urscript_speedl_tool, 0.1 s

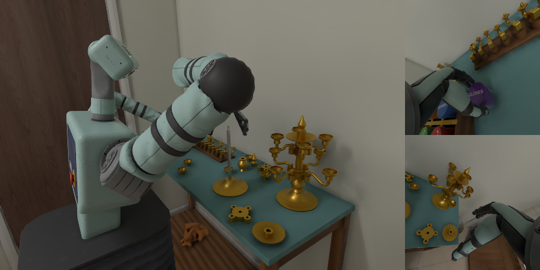R 58 245 707, 1 100 0, 100 -1 -6, 81, tips 13 -10 103, 18 89 104, 3 90 105. L -185 524 1353, 0 100 0, -54 0 -84, 58, tips 12 -4 104, 17 -75 105, 3 -74 105. Base. Camera 580, -2 33 94, 100 6 0

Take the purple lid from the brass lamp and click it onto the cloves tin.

speedl(in_tool([0.000, 0.000, 0.000, 0.00, 0.00, 0.00]), a=5) # right
rq_move(0) # right
set_thumb([0.000, 0.000, 0.000]) # right
set_index([0.000, 0.000, 0.000]) # right
set_middle([0.000, 0.000, 0.000]) # right
speedl(in_tool([0.004, 0.000, -0.002, 0.00, 0.00, 0.00]), a=5) # left
rq_move(102) # left
set_thumb([0.000, 0.000, 0.000]) # left
set_index([0.000, 0.000, 0.000]) # left
set_middle([0.000, 0.000, 0.000]) # left
set_base([0.000, 0.000, 0.00])
